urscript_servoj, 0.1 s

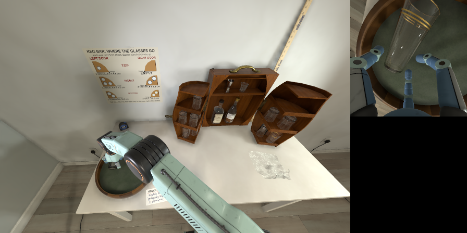R joints -50 67 54 -1 46 140, 428 559 53, 6 16 -99, 2 -99 -16, 64, tips 0 -66 147, 23 13 146, -23 13 147. Torso joints 306. Base. Head -3 43. Camera 53 206 784, 73 -4 -68, -5 -100 0
servoj([-0.8757, 1.1636, 0.9459, -0.0218, 0.8083, 2.4408])
rq_move(141)
set_thumb([0.000, -0.066, 0.147])
set_index([0.023, 0.013, 0.146])
set_middle([-0.023, 0.013, 0.147])
set_torso([0.306])
set_base([0.000, 0.000, 0.0000])
set_head([-0.0497, 0.7488])

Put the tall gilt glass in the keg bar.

servoj([-0.8753, 1.1820, 0.9351, -0.0229, 0.7975, 2.4412])
set_base([0.000, 0.000, 0.0002])
